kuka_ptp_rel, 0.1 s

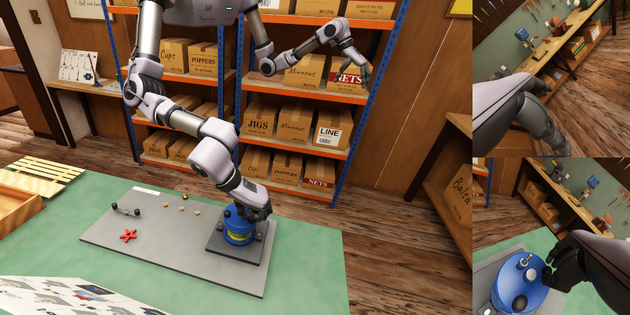R joints 5 27 84 54 -60 -48, 480 -386 134, 4 1 -100, 80 61 3, 22, tips 15 29 124, 22 65 125, 5 65 125, -11 40 66, -27 38 60. L joints 16 13 113 12 -92 5, 530 325 354, 0 0 -100, -100 0 0, 96, tips 15 12 123, 26 -105 124, 5 -106 125, -16 -106 122, -40 -102 103. Torso joints 668. Base. Camera 679 -793 612, -45 71 -55, 83 55 4

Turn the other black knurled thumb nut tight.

R: PTP_REL {A1 4.83, A2 -0.47, A3 -6.62, A4 2.05, A5 -7.19, A6 -12.13}
R: GRIP(21.4)
L: PTP_REL {A1 -0.12, A2 0.02, A3 0.11, A4 0.01, A5 -0.02, A6 0.03}
